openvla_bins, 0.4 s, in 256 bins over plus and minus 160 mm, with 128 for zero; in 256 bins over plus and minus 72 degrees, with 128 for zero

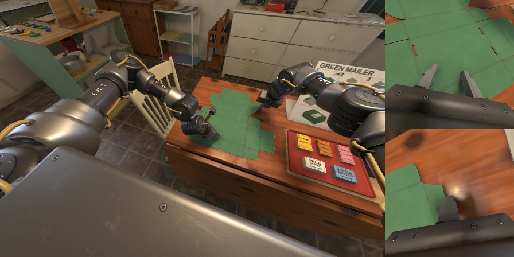R 402 -129 751, 8 23 97, 90 40 -17, 0. L 116 15 667, 54 13 83, 57 67 -48, 56. Base. Head 20 55. Camera 1319, 0 -58 -81

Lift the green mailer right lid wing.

116 114 117 134 113 135 0 128 128 128 128 128 128 129 128 128 128 128 128
